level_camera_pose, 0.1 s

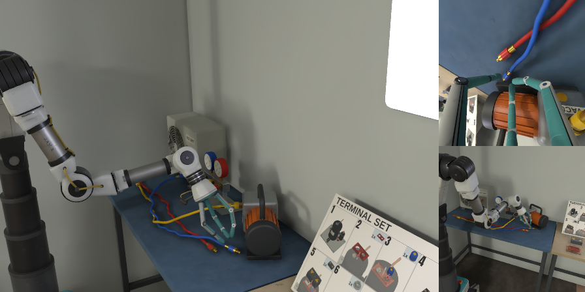R -1 767 1383, 46 84 -29, 62 -7 78, 20, tips 0 -34 199, 7 4 200, -6 4 200. Base. Camera 815, -1 31 95, 100 4 0
R500692596546584471562493578020t500500500i500500500m500500500 B500500500

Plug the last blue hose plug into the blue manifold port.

R500697596545584471562493578012t500505500i496498500m503498500
